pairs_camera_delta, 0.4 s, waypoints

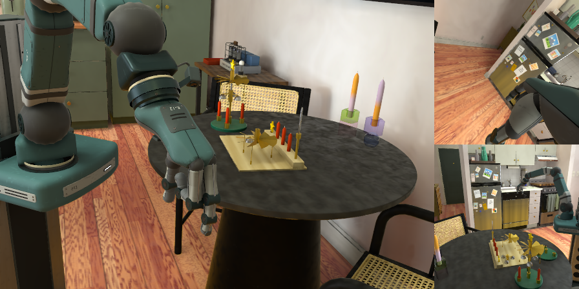R -38 83 552, -5 93 36, 57 32 -75, 54, tips 15 -2 125, 15 90 126, 6 44 74. Base. Camera 1296, 5 -93 -36

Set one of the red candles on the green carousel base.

position x=+13 y=-20 z=+84 rotation rx=+0.8 ry=-2.1 rz=-3.6 grip=-23 thumb thumb_x=+0 thumb_y=+16 thumb_z=-1 index index_x=+0 index_y=-18 index_z=+0 middle middle_x=+0 middle_y=+0 middle_z=+0 | base forward=+0 left=+0 turn_left=+0.0
